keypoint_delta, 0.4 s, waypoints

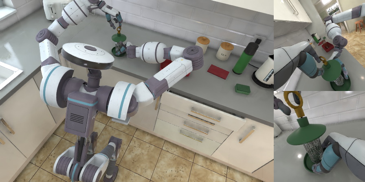R -73 1022 1290, -61 71 34, 47 -2 88, 46, tips 24 12 153, 21 104 154, 8 54 92. L -102 821 1325, 30 95 -9, -92 31 25, 13, tips 22 -34 153, 23 -80 155, 9 -55 93. Camera 1958, 5 76 64, 100 -6 0

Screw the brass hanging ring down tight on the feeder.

R500520502501502492506505499t486499499i494499499m500500500 L500503451498501512509498532t500500500i499497500m500501499
